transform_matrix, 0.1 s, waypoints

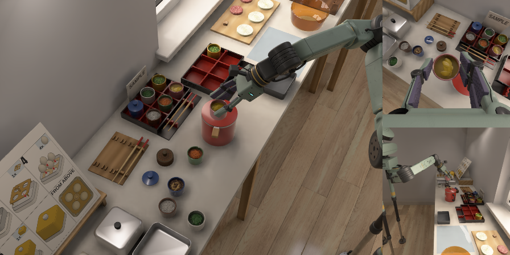R 719 113 256, 56 37 -74, 55 -84 0, 53. Base. Camera 335 884 1247, 32 -52 -79, -84 -54 1
matrix: 0.622 0.550 0.557 0.719 0.407 -0.835 0.369 0.113 0.669 -0.003 -0.744 0.256; gripper: 0.053
base: 0.000 0.000 0.000

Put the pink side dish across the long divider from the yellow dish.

matrix: 0.667 0.444 0.598 0.737 0.328 -0.896 0.299 0.061 0.669 -0.003 -0.744 0.254; gripper: 0.046
